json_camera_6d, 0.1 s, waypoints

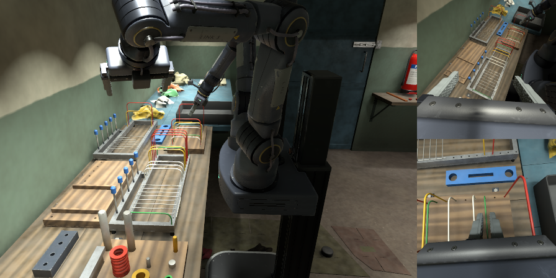R -98 -141 1511, -52 77 37, 5 -41 91, 13. L -158 -115 614, -25 30 92, 94 -13 30, 110. Base. Camera 1445, 0 -92 -39
{"right": {"position": [-0.098, -0.141, 1.511], "rotation": [-0.850, -0.497, -0.177, 0.049, -0.408, 0.912], "gripper": 0.013}, "left": {"position": [-0.158, -0.115, 0.614], "rotation": [-0.211, -0.944, 0.255, 0.944, -0.130, 0.302], "gripper": 0.110}, "base": [0.000, 0.000, 0.000]}

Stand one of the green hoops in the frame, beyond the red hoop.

{"right": {"position": [-0.082, -0.122, 1.516], "rotation": [-0.868, -0.469, -0.162, 0.047, -0.403, 0.914], "gripper": 0.013}, "left": {"position": [-0.158, -0.115, 0.615], "rotation": [-0.211, -0.944, 0.253, 0.944, -0.130, 0.302], "gripper": 0.110}, "base": [0.000, 0.000, 0.000]}
